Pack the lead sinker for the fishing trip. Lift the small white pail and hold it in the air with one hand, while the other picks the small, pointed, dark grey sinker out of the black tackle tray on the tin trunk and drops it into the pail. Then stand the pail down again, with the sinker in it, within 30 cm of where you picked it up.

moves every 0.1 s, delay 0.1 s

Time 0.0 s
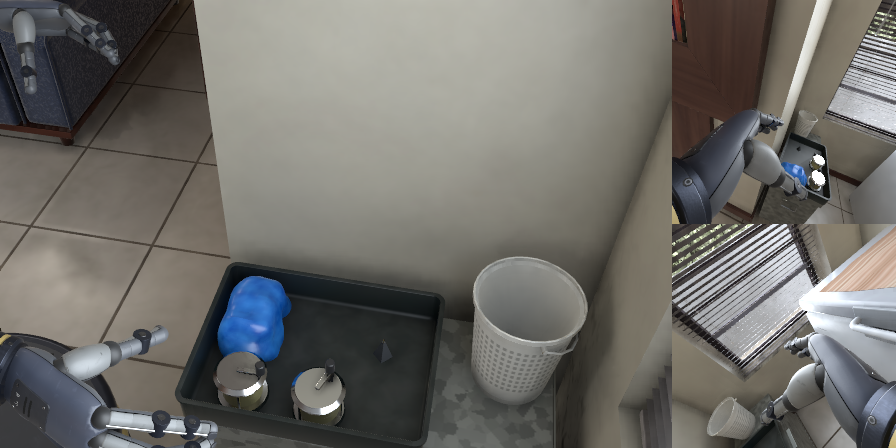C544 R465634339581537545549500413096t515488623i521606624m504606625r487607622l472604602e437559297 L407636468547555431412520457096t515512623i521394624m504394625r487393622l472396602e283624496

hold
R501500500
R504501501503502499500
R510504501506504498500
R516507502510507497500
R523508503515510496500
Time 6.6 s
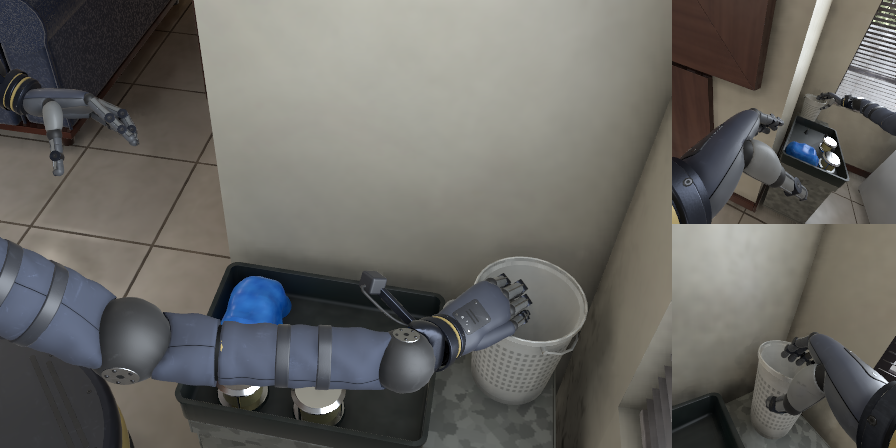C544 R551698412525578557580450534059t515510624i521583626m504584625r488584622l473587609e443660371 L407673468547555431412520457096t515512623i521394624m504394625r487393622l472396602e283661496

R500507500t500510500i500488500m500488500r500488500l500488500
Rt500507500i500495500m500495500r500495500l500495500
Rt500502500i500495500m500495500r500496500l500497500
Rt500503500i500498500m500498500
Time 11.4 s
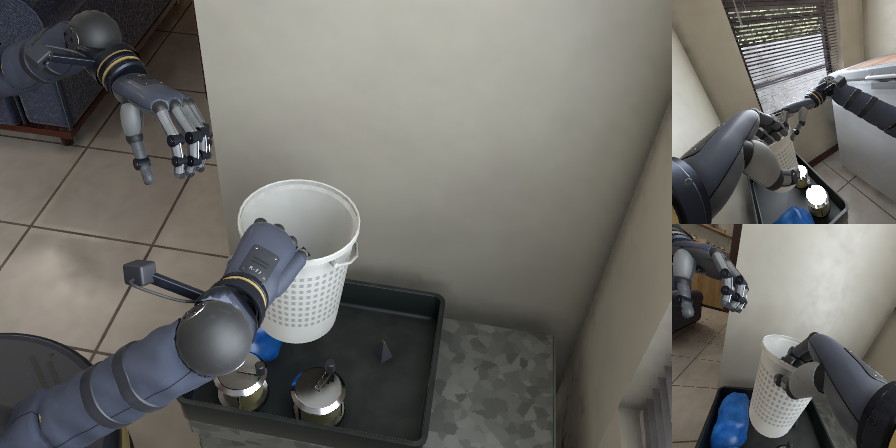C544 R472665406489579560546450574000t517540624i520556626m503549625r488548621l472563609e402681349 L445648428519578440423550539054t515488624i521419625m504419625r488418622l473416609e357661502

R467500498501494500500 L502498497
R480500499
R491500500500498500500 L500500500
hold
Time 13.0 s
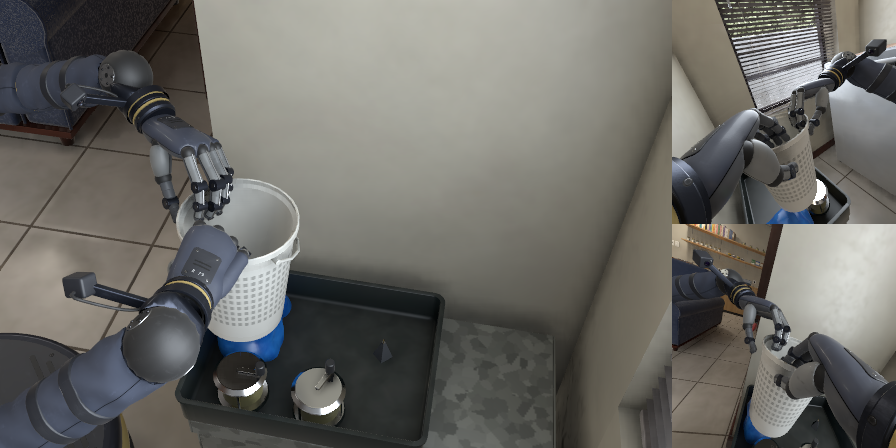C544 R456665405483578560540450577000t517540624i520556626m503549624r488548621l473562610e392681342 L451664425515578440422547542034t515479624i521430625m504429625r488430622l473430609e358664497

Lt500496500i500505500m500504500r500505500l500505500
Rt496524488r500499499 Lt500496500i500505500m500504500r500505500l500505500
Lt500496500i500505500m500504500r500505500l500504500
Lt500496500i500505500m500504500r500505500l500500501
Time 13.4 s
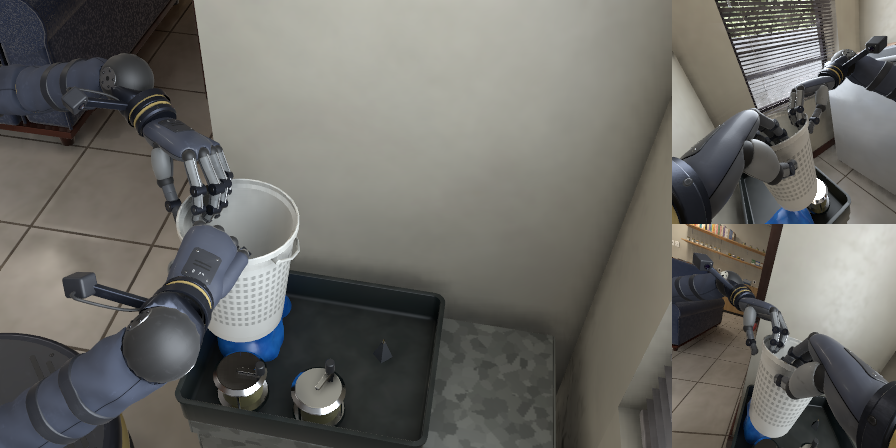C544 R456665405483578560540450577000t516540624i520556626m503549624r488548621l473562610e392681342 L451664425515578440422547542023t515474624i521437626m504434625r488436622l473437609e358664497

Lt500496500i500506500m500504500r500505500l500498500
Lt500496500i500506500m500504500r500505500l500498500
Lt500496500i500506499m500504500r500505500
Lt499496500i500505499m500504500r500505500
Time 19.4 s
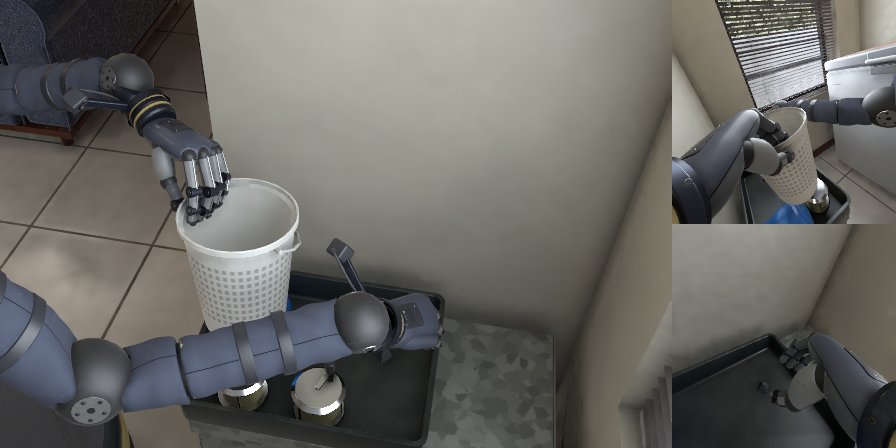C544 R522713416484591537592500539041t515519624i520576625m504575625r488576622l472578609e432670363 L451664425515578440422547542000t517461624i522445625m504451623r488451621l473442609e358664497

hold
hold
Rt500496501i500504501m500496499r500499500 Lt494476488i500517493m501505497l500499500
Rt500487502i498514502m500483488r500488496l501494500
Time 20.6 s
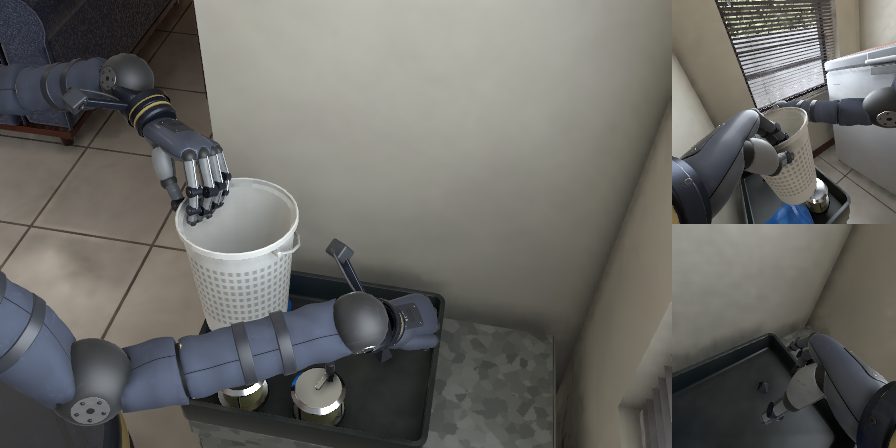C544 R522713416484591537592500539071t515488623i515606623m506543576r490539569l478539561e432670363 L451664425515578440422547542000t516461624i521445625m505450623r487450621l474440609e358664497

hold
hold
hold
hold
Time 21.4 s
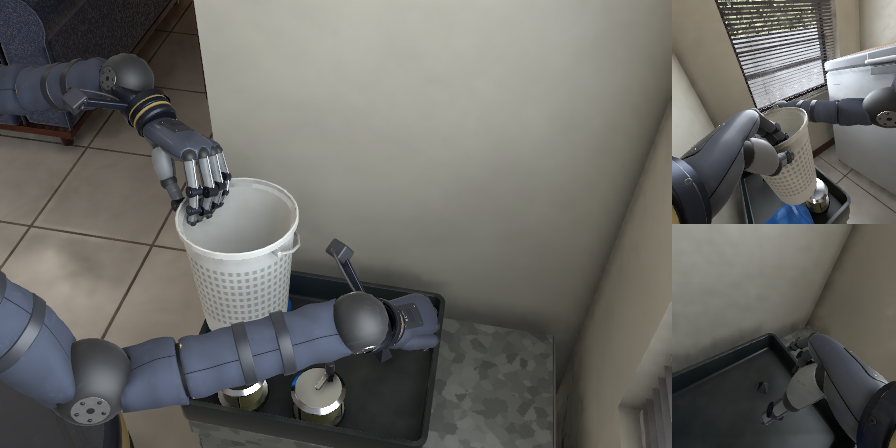C544 R522713416484591537592500539072t515488623i515606623m506543575r490540566l478539559e432670363 L451664425515578440422547542000t516461624i521445625m505450623r487450621l474440609e358664497

hold
Lt493475488l499500500
hold
hold
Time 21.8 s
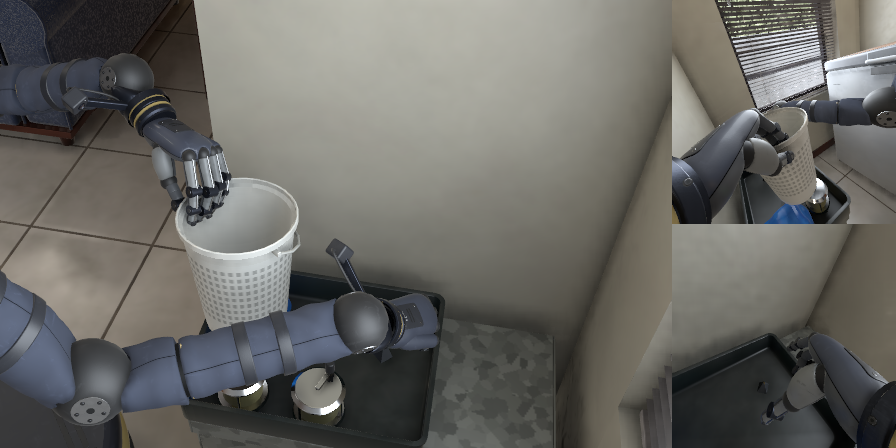C544 R522713416484591537592500539072t515488623i515606623m506543575r490540566l478539559e432670363 L451664425515578440422547542000t516461624i521445625m505450623r487450621l474440609e358664497

hold
hold
hold
hold
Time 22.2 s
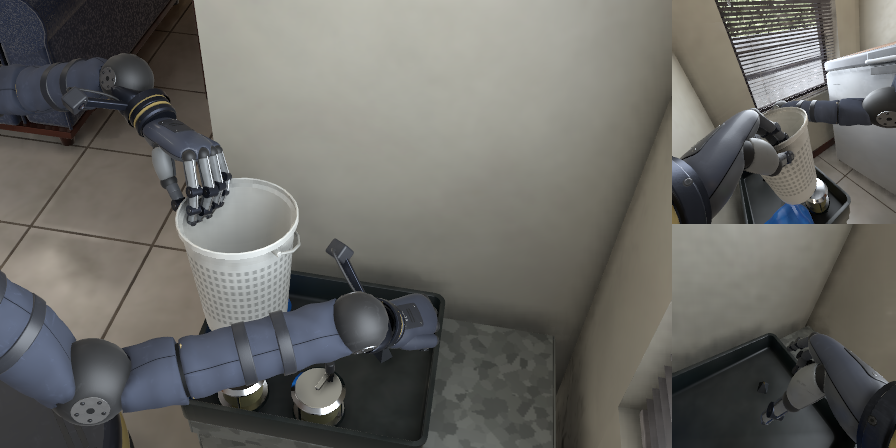C544 R522713416484591537592500539072t515488623i515606623m506543575r490540566l478539559e432670363 L451664425515578440422547542000t516461624i521445625m505450623r487450621l473440609e358664497

hold
hold
hold
hold
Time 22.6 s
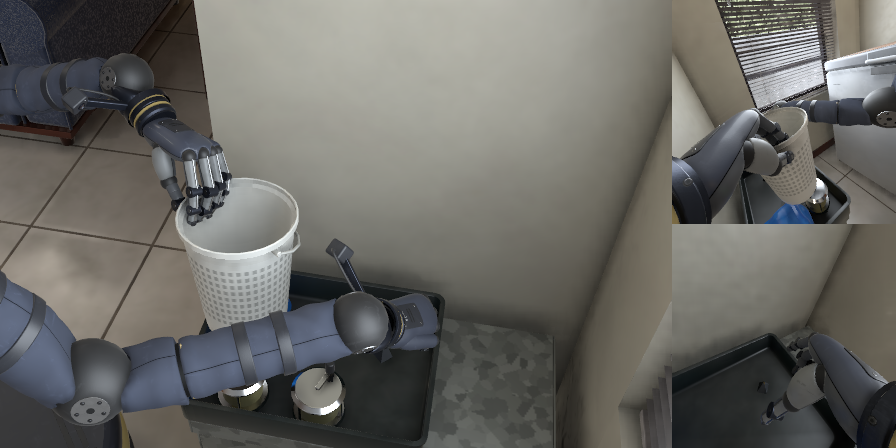C544 R522713416484591537592500539072t515488623i515606623m506543575r490540566l478539559e432670363 L451664425515578440422547542000t516461624i521445625m505450623r487450621l473440609e358664497

hold
hold
hold
Lt492476488m500506496l500501500
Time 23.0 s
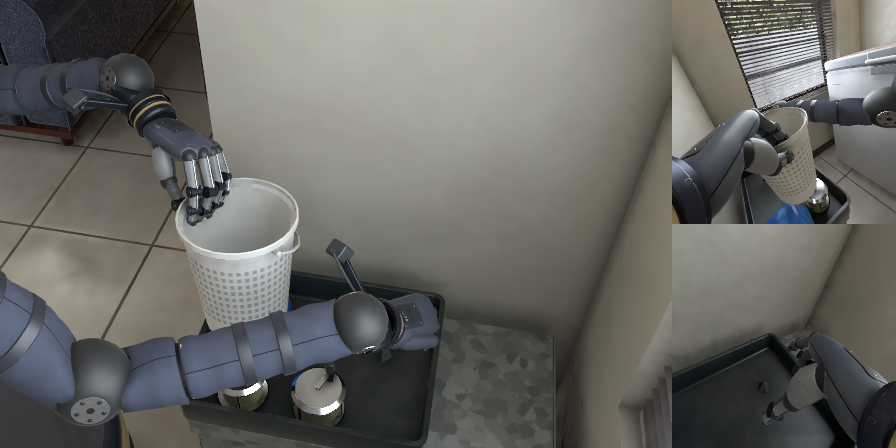C544 R522713416484591537592500539072t515488623i515606623m506543575r490540566l478539559e432670363 L451664425515578440422547542000t516461624i521445625m505450623r487450621l473440609e358664497

hold
hold
hold
hold
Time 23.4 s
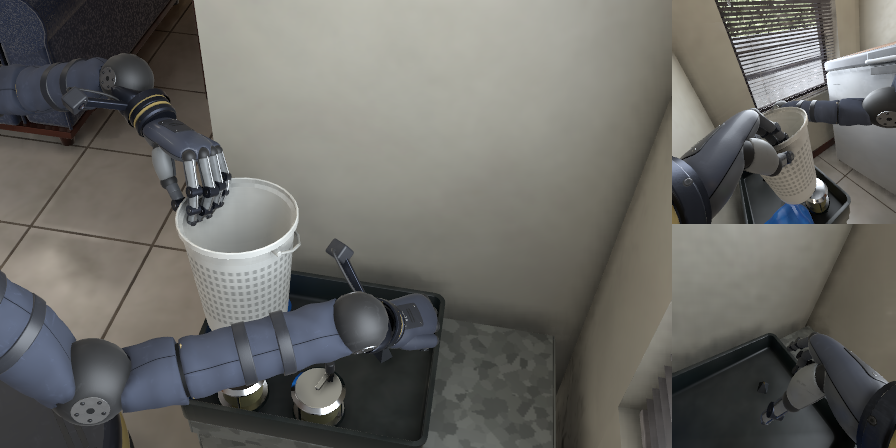C544 R522713416484591537592500539072t515488623i515606623m506543575r490540566l478539559e432670363 L451664425515578440422547542000t515461624i521445625m504450623r487450621l473440609e358664497

hold
hold
hold
hold
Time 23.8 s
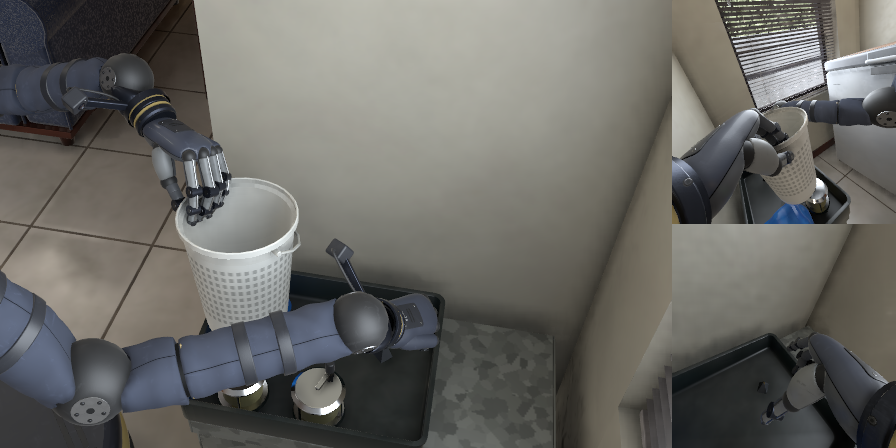C544 R522713416484591537592500539072t515488623i515606623m506543575r490540566l478539559e432670363 L451664425515578440422547542000t515461624i521445625m504450623r487450621l473440609e358664497

hold
hold
hold
hold
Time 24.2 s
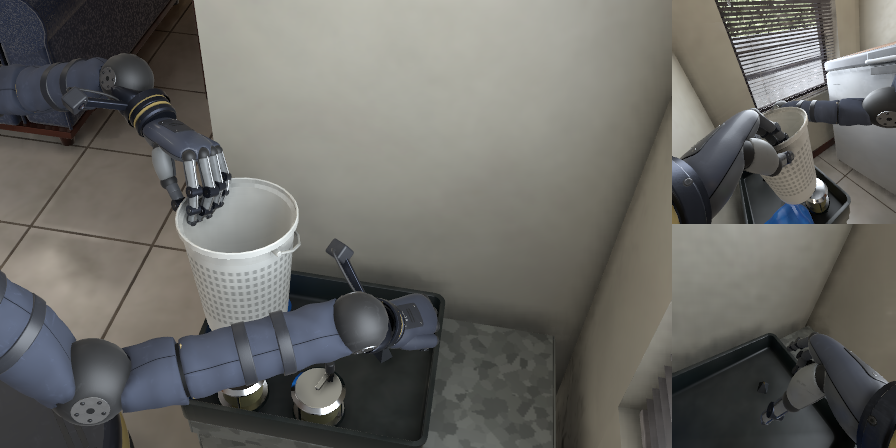C544 R522713416484591537592500539072t515488623i515606623m506543575r490540566l478539559e432670363 L451664425515578440422547542000t515461624i521445625m504450623r487450621l473440609e358664497

hold
hold
hold
hold
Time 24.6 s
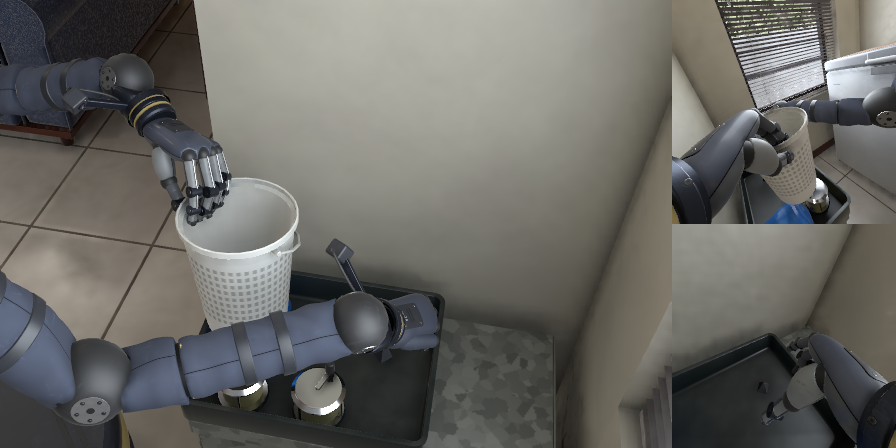C544 R522713416484591537592500539072t515488623i515606623m506543575r490540566l478539559e432670363 L451664425515578440422547542000t515461624i521445625m504450623r487450621l473440609e358664497

hold
hold
hold
hold
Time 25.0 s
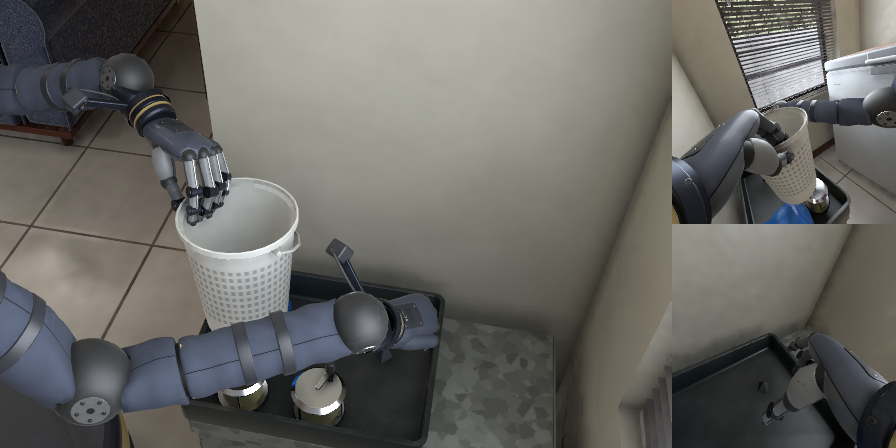C544 R522713416484591537592500539072t515488623i515606623m506543575r490540566l478539559e432670363 L451664425515578440422547542000t515461624i521445625m504450623r487450621l473440609e358664497

hold
hold
hold
hold
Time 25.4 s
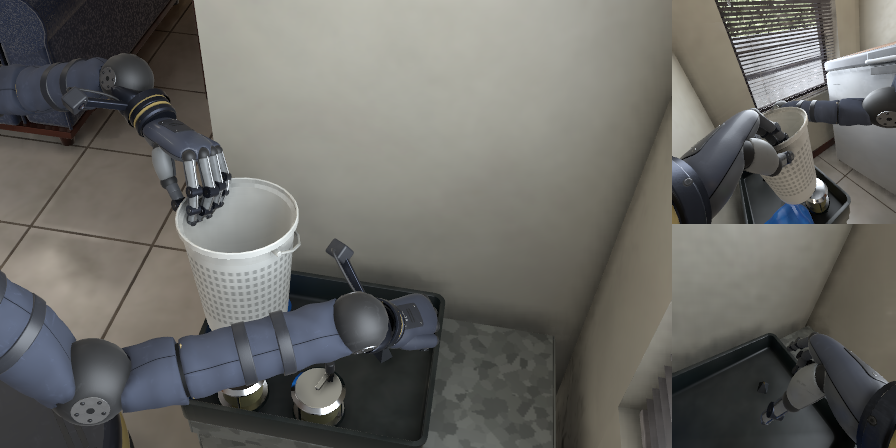C544 R522713416484591537592500539072t515488623i515606623m506543575r490540566l478539559e432670363 L451664425515578440422547542000t515461624i521445625m504450623r487450621l473440609e358664497

hold
hold
hold
hold
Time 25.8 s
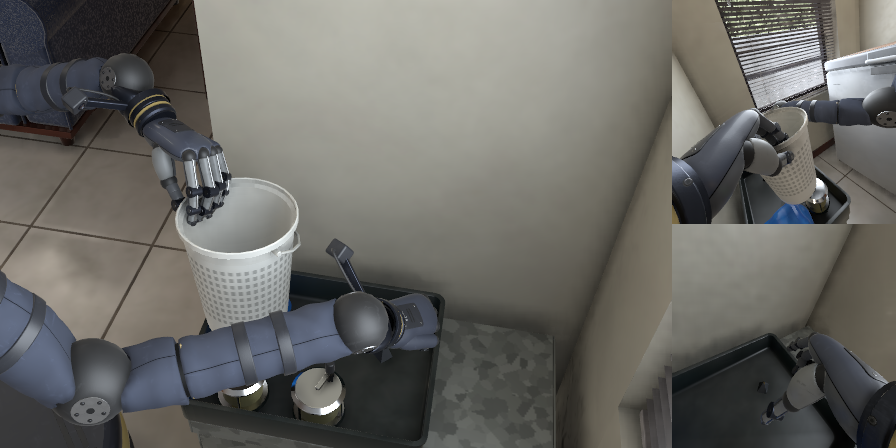C544 R522713416484591537592500539072t515488623i515606623m506543575r490540566l478539559e432670363 L451664425515578440422547542000t515461624i521445625m504450623r487450621l473440609e358664497

hold
hold
hold
hold
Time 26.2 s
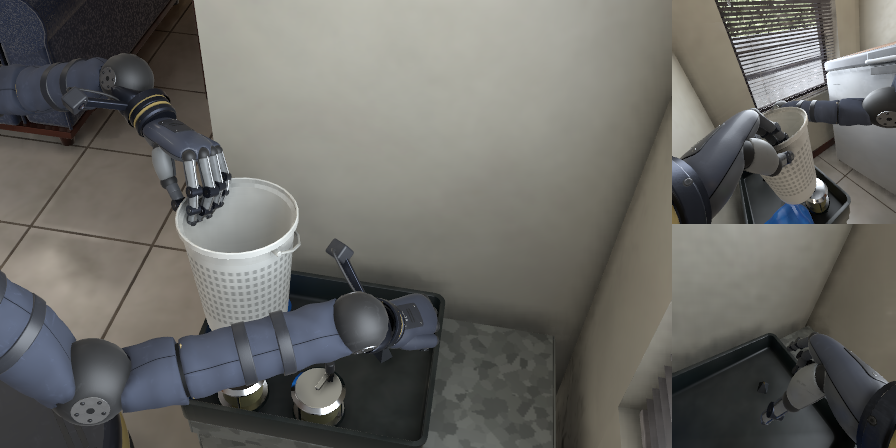C544 R522713416484591537592500539072t515488623i515606623m506543575r490540566l478539559e432670363 L451664425515578440422547542000t515461624i521445625m504450623r487450621l473440609e358664497

hold
hold
hold
hold
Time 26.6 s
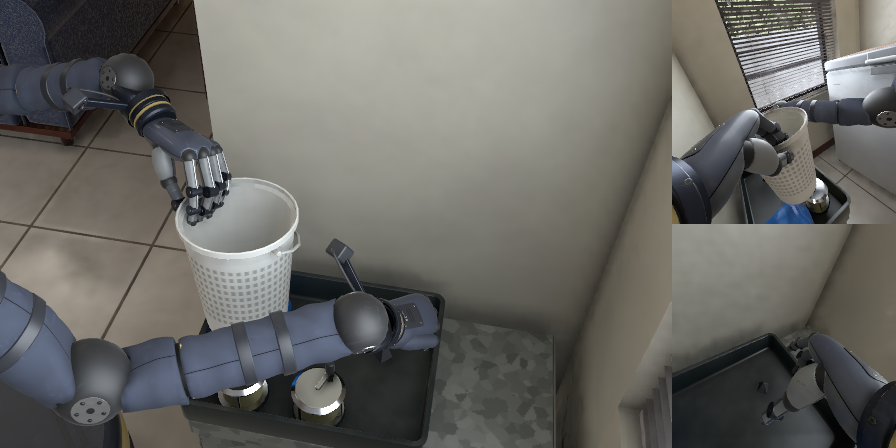C544 R522713416484591537592500539072t515488623i515606623m506543575r490540566l478539559e432670363 L451664425515578440422547542000t515461624i521445625m504450623r487450621l473440609e358664497

hold
hold
Lt492476489i499515494l499502499
hold
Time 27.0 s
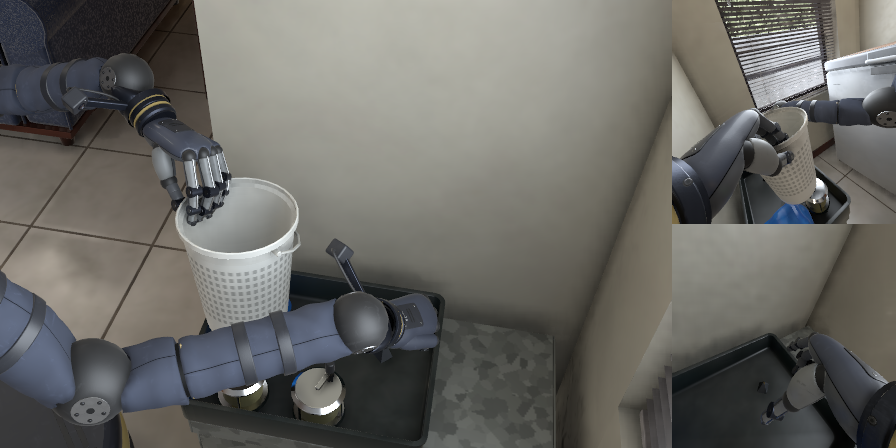C544 R522713416484591537592500539072t515488623i515606623m506543575r490540566l478539559e432670363 L451664425515578440422547542000t515461624i521445625m504450623r487450621l473440609e358664497

hold
hold
hold
hold
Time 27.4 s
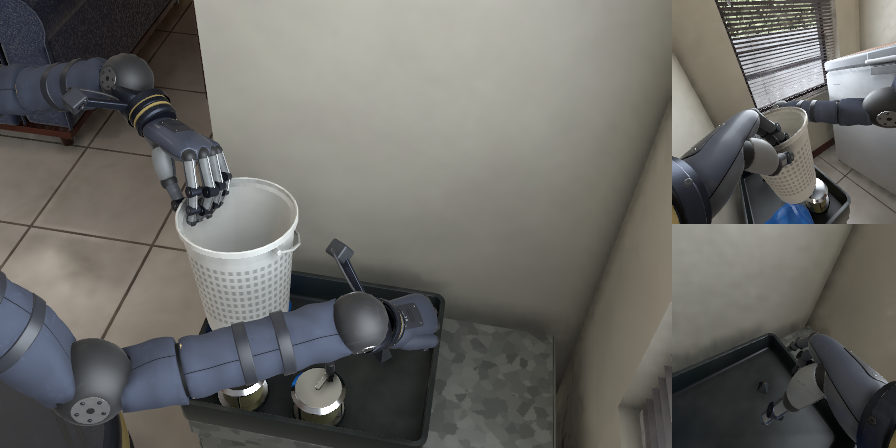C544 R522713416484591537592500539072t515488623i515606623m506543575r490540566l478539559e432670363 L451664425515578440422547542000t515461624i522445625m504451623r487450621l473441608e358664497

hold
hold
hold
hold
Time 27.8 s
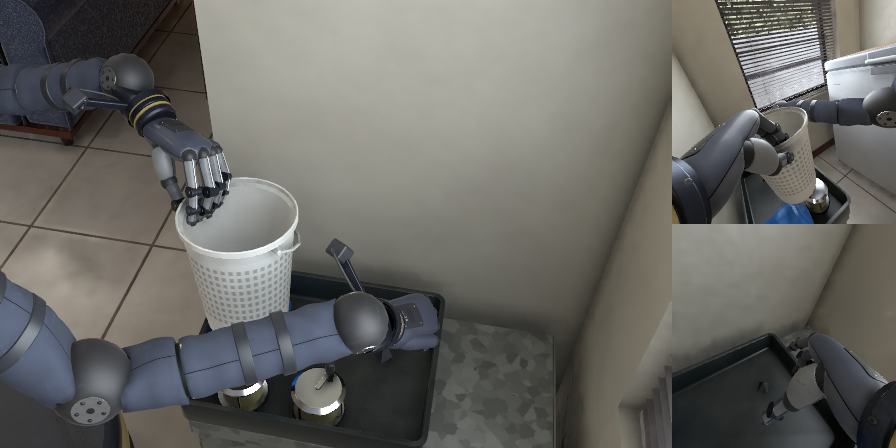C544 R522713416484591537592500539072t515488623i515606623m506543575r490540566l478539559e432670363 L451664425515578440422547542000t515461624i522445625m504451623r487450621l473441608e358664497

hold
hold
hold
hold
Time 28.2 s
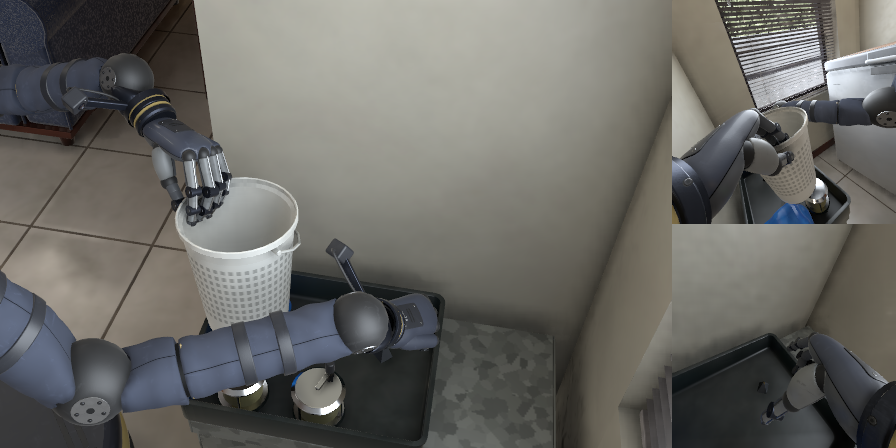C544 R522713416484591537592500539072t515488623i515606623m506543575r490540566l478539559e432670363 L451664425515578440422547542000t515461624i522445625m504451623r487450621l473441608e358664497

hold
hold
hold
hold
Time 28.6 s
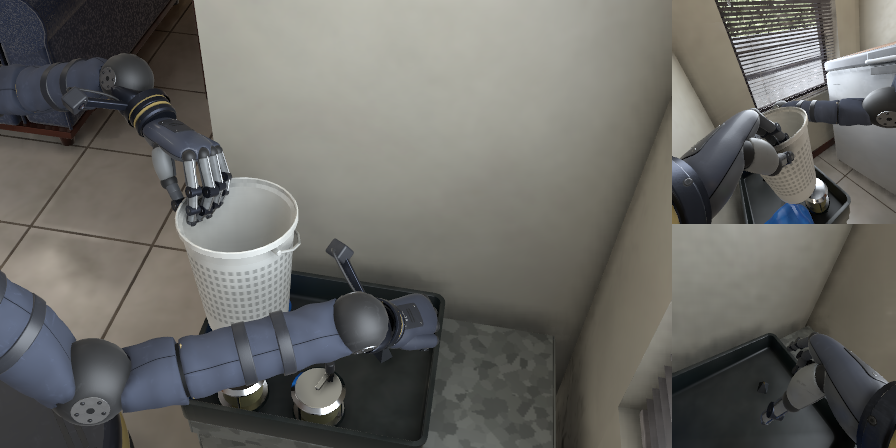C544 R522713416484591537592500539072t515488623i515606623m506543575r490540566l478539559e432670363 L451664425515578440422547542000t515461624i522445625m504451623r487450621l473441608e358664497

hold
hold
hold
hold
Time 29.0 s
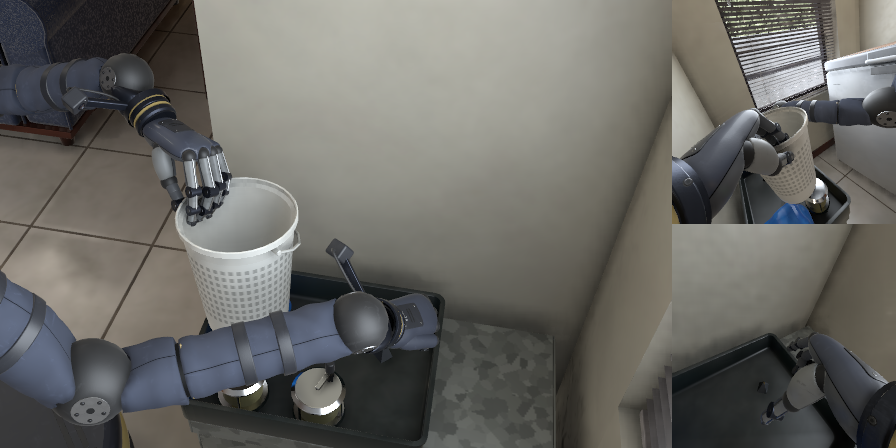C544 R522713416484591537592500539072t515488623i515606623m506543575r490540566l478539559e432670363 L451664425515578440422547542000t515461624i522445625m504451623r487450621l473441608e358664497

hold
hold
hold
hold
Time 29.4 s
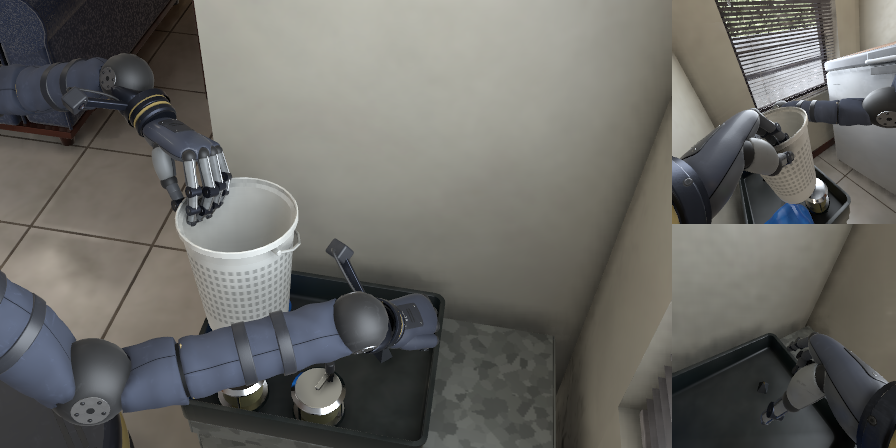C544 R522713416484591537592500539072t515488623i515606623m506543575r490540566l478539559e432670363 L451664425515578440422547542000t515461624i522445625m504451623r487450621l473441608e358664497

hold
hold
hold
hold
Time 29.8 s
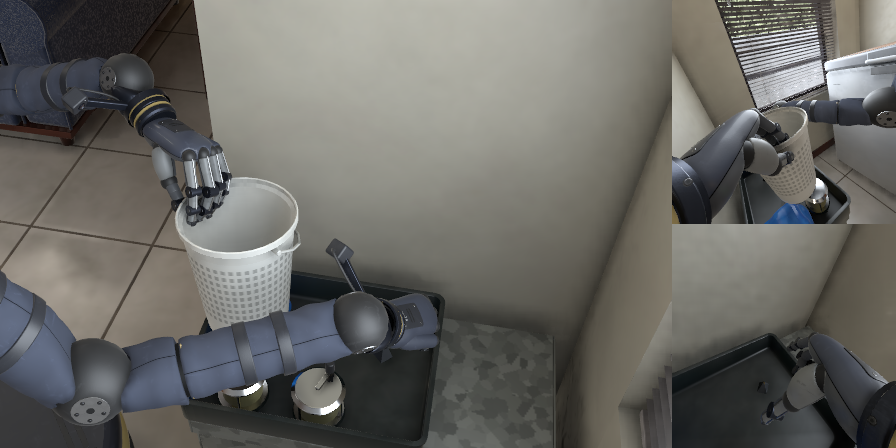C544 R522713416484591537592500539072t515488623i515606623m506543575r490540566l478539559e432670363 L451664425515578440422547542000t515461624i522445625m504451623r487450621l473441608e358664497

hold
hold
hold
hold
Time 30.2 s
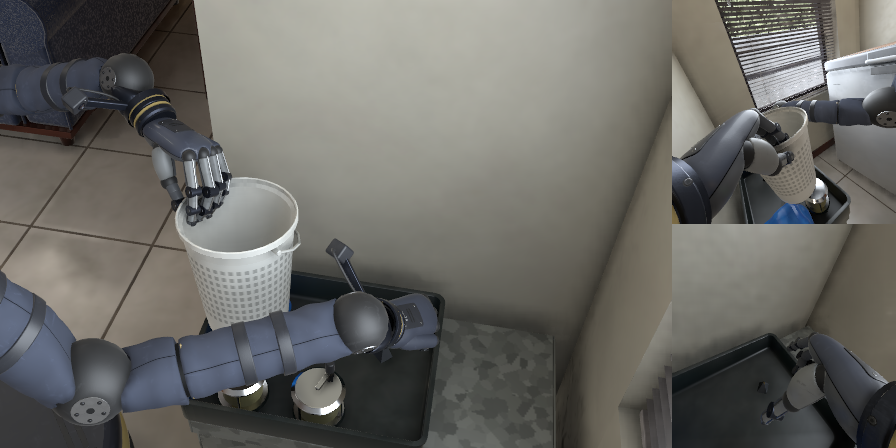C544 R522713416484591537592500539072t515488623i515606623m506543575r490540566l478539559e432670363 L451664425515578440422547542000t515461624i522445625m504451623r487450621l473441608e358664497

hold
hold
Lt492475488r501501500l499500500
hold
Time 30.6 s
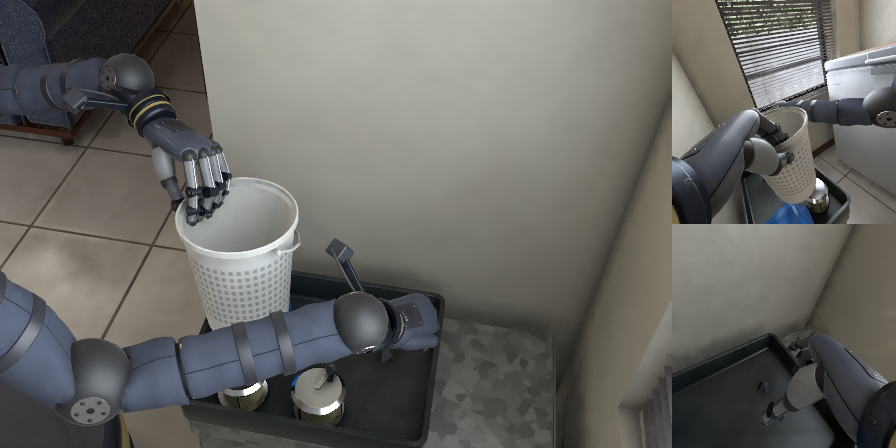C544 R522713416484591537592500539072t515488623i515606623m506543575r490540566l478539559e432670363 L451664425515578440422547542000t515461624i522445625m504451623r487450621l473441608e358664497

hold
hold
hold
hold
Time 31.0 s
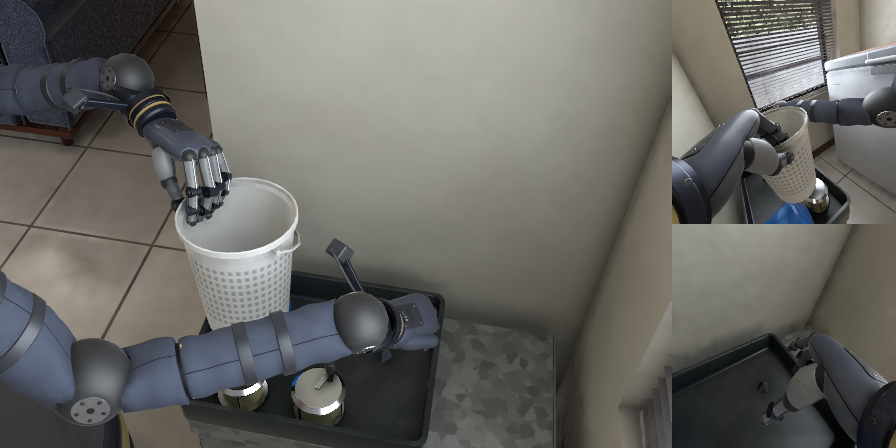C544 R522713416484591537592500539072t515488623i515606623m506543575r490540566l478539559e432670363 L451664425515578440422547542000t515461624i522445625m504450623r488450622l474441608e358664497

hold
hold
hold
hold
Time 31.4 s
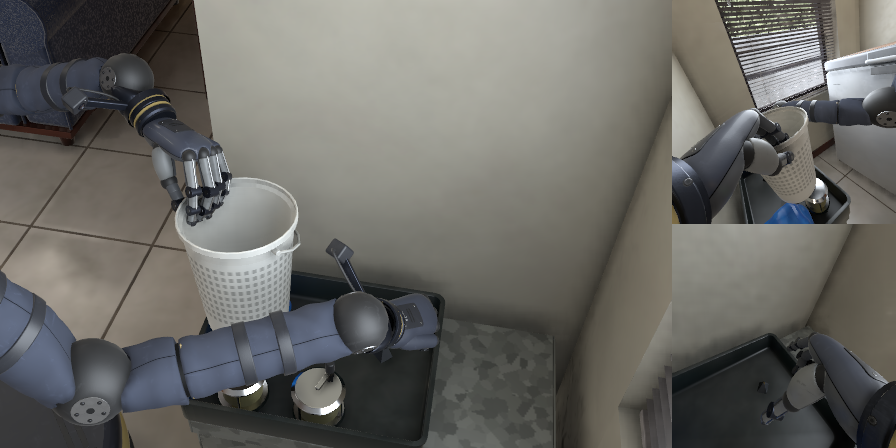C544 R522713416484591537592500539072t515488623i515606623m506543575r490540566l478539559e432670363 L451664425515578440422547542000t515461624i522445625m504450623r488450622l474441608e358664497

hold
hold
hold
hold
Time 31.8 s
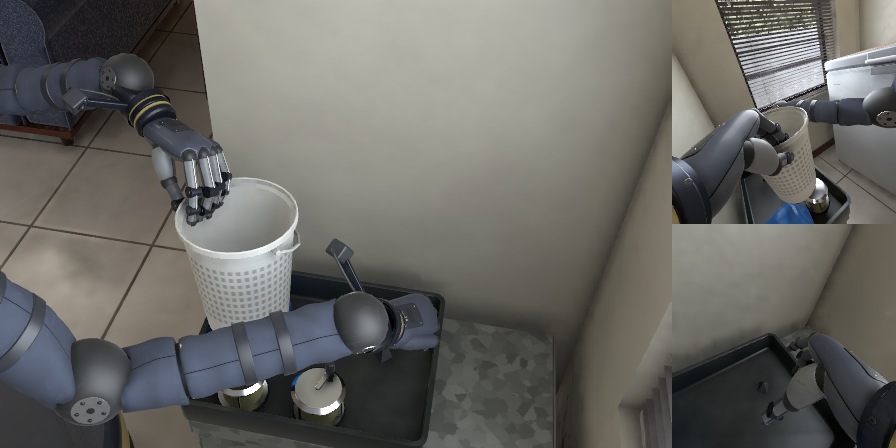C544 R522713416484591537592500539072t515488623i515606623m506543575r490540566l478539559e432670363 L451664425515578440422547542000t515461624i522445625m504450623r488450622l474441608e358664497

hold
hold
hold
hold
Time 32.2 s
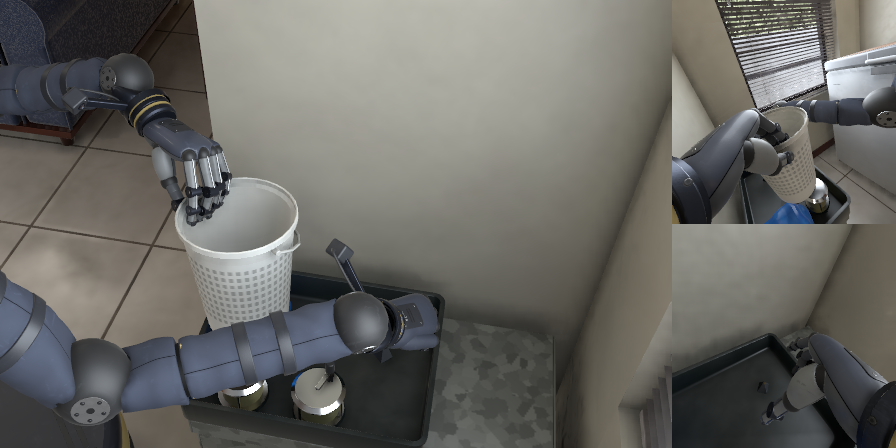C544 R522713416484591537592500539072t515488623i515606623m506543575r490540566l478539559e432670363 L451664425515578440422547542000t515461624i522445625m504450623r488450622l474441608e358664497

hold
hold
hold
hold
